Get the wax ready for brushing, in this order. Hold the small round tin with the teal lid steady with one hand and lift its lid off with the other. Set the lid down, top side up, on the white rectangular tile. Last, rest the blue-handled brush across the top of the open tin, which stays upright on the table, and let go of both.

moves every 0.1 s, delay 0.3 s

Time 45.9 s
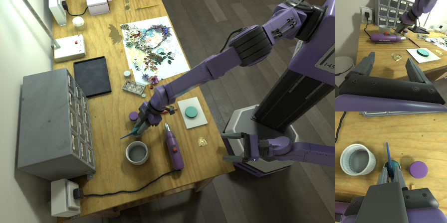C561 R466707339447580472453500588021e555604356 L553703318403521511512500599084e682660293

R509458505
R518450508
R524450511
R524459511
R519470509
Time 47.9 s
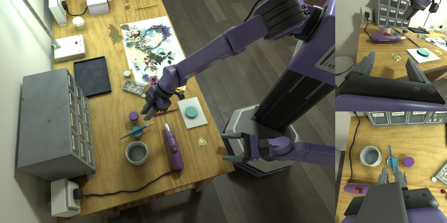C561 R475684344447580472453500588021e565583358 L553703318403521511512500599084e682660293

done
